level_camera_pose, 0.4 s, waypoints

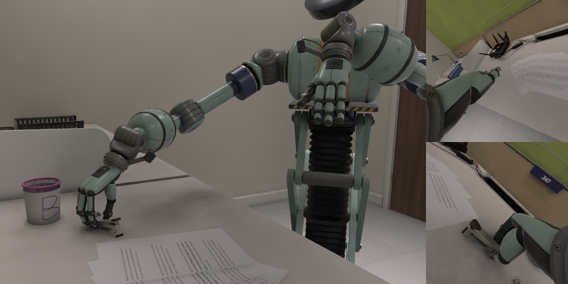R -275 387 1007, -3 100 -4, -66 -5 -75, 15, tips 15 29 124, 22 59 126, 4 59 125, -12 53 122. L 236 126 912, 0 100 0, 29 0 96, 28, tips 59 -100 77, 24 -137 104, 4 -149 106, -17 -141 102. Camera 403, 0 18 98, 100 -1 0
R431597502497600496434495425015t500500500i500500500m500500500r500500500 L559531478500600500529500596028t500500500i500500500m500500500r500500500

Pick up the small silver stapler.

R431597502497600496435495424001t500505499i499497500m500499500 L559531478500600500529500596000t464554505i492585522m502605469r507600466
